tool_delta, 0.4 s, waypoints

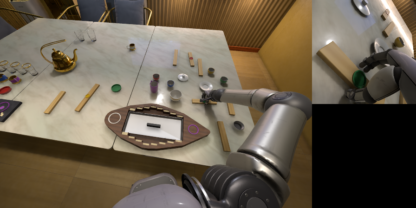R 323 657 487, 0 100 0, 6 0 100, 47, tips 12 10 105, 19 69 105, 5 69 106, -8 34 55. Base. Head -15 55. Camera 674, 0 82 57, 100 0 0

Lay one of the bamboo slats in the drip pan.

R500499499501499499480t502511500i499491500m499491500r500500500 B500500500 E501500
